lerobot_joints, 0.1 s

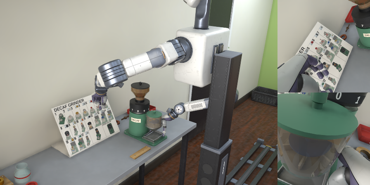R joints -25 5 -17 94 7 -27 20, 323 -67 36, 1 37 -93, 100 -1 1, 86, tips 15 -3 125, 23 98 126, 6 97 125, -10 43 56, -22 42 51. L joints 52 81 -81 117 67 -30 7, 442 318 292, 0 0 -100, -82 58 0, 29, tips 15 -24 124, 24 -69 125, 6 -69 125, -10 -40 66, -22 -39 60. Torso joints 921. Base. Camera -642 1353 961, 58 -73 -36, -77 -63 3
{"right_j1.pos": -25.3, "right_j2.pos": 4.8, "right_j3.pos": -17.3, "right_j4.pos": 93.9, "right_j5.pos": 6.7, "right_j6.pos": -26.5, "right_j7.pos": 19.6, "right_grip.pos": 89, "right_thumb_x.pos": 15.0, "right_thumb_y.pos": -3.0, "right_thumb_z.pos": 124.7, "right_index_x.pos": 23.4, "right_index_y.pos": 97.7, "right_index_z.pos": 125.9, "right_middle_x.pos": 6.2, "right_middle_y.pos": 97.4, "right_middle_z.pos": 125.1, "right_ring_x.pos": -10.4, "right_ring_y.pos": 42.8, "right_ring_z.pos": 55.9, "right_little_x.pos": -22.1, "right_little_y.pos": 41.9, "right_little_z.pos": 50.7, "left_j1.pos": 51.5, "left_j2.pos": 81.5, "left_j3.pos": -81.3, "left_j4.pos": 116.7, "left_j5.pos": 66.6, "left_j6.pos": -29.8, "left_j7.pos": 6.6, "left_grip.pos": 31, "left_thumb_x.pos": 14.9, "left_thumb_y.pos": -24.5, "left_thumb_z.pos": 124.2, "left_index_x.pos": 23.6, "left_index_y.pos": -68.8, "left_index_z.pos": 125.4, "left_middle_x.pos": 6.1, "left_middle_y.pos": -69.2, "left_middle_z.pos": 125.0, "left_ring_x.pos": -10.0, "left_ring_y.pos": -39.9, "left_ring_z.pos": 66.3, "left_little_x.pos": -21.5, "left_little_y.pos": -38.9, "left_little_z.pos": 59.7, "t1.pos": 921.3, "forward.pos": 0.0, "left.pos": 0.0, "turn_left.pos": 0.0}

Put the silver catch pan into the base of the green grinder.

{"right_j1.pos": -25.2, "right_j2.pos": 4.8, "right_j3.pos": -17.3, "right_j4.pos": 94.0, "right_j5.pos": 6.8, "right_j6.pos": -27.0, "right_j7.pos": 19.7, "right_grip.pos": 92, "right_thumb_x.pos": 15.0, "right_thumb_y.pos": -5.0, "right_thumb_z.pos": 124.7, "right_index_x.pos": 23.4, "right_index_y.pos": 99.7, "right_index_z.pos": 125.9, "right_middle_x.pos": 6.2, "right_middle_y.pos": 99.4, "right_middle_z.pos": 125.1, "right_ring_x.pos": -10.5, "right_ring_y.pos": 43.1, "right_ring_z.pos": 55.9, "right_little_x.pos": -21.5, "right_little_y.pos": 41.5, "right_little_z.pos": 50.8, "left_j1.pos": 51.5, "left_j2.pos": 81.5, "left_j3.pos": -81.3, "left_j4.pos": 116.7, "left_j5.pos": 66.6, "left_j6.pos": -29.8, "left_j7.pos": 6.6, "left_grip.pos": 31, "left_thumb_x.pos": 14.6, "left_thumb_y.pos": -24.5, "left_thumb_z.pos": 124.3, "left_index_x.pos": 23.7, "left_index_y.pos": -69.3, "left_index_z.pos": 125.3, "left_middle_x.pos": 5.6, "left_middle_y.pos": -69.6, "left_middle_z.pos": 125.1, "left_ring_x.pos": -10.0, "left_ring_y.pos": -39.9, "left_ring_z.pos": 66.3, "left_little_x.pos": -21.3, "left_little_y.pos": -38.9, "left_little_z.pos": 59.8, "t1.pos": 921.3, "forward.pos": 0.0, "left.pos": 0.0, "turn_left.pos": 0.0}
